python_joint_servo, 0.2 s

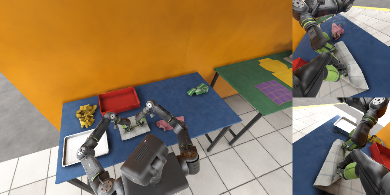R joints 58 22 -47 74 87 -89 -42, 499 -67 848, -21 1 -98, 7 100 -1, 0, tips 14 38 125, 21 49 125, 4 48 125, -12 49 122, -28 51 109. L joints 69 27 -70 76 102 -75 -41, 490 53 845, -20 1 -98, -6 100 2, 0, tips 16 -41 124, 24 -51 126, 4 -50 125, -13 -49 122, -28 -51 110. Torso joints 353. Base. Camera -119 71 1909, 64 -20 -74, -31 -95 -2
right.servo_j([1.021, 0.385, -0.825, 1.293, 1.516, -1.556, -0.733])
right.gripper.move(0.000)
right.move_thumb(0.014, 0.038, 0.125)
right.move_index(0.021, 0.049, 0.125)
right.move_middle(0.004, 0.048, 0.125)
right.move_ring(-0.012, 0.049, 0.122)
right.move_little(-0.028, 0.051, 0.109)
left.servo_j([1.213, 0.478, -1.216, 1.327, 1.777, -1.315, -0.711])
left.gripper.move(0.000)
left.move_thumb(0.016, -0.041, 0.124)
left.move_index(0.024, -0.051, 0.126)
left.move_middle(0.004, -0.050, 0.125)
left.move_ring(-0.013, -0.049, 0.122)
left.move_little(-0.028, -0.051, 0.110)
torso.move(0.353)
base.move(0.000, 0.000, 0.000)

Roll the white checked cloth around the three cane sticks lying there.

right.servo_j([1.022, 0.388, -0.823, 1.288, 1.518, -1.559, -0.740])
right.gripper.move(0.037)
right.move_thumb(0.015, 0.016, 0.125)
right.move_index(0.021, 0.077, 0.125)
right.move_middle(0.004, 0.079, 0.127)
right.move_ring(-0.012, 0.077, 0.122)
right.move_little(-0.027, 0.079, 0.109)
left.servo_j([1.208, 0.486, -1.215, 1.328, 1.777, -1.318, -0.718])
left.gripper.move(0.036)
left.move_thumb(0.015, -0.017, 0.124)
left.move_index(0.022, -0.076, 0.126)
left.move_middle(0.003, -0.079, 0.127)
left.move_ring(-0.013, -0.076, 0.122)
left.move_little(-0.028, -0.075, 0.110)
